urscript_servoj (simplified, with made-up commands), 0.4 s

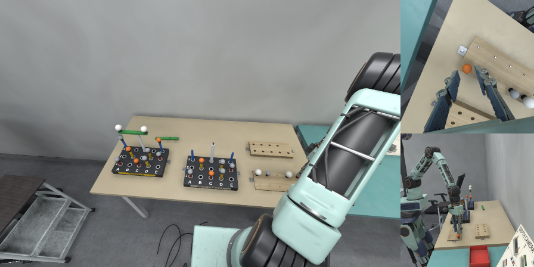R joints 35 46 -10 99 12 36 -96, 404 -343 74, -1 0 -100, -70 72 1, 38. Torso joints 422. Base. Camera -1 140 757, 67 5 -74, 7 -100 0
servoj([0.6082, 0.8107, -0.1761, 1.7337, 0.2159, 0.6232, -1.6794])
rq_move(185)
set_torso([0.422])
set_base([0.000, 0.000, 0.0000])

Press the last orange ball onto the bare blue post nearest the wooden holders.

servoj([0.6103, 0.8273, -0.1720, 1.7326, 0.2174, 0.6048, -1.6791])
set_base([0.000, 0.000, -0.0002])
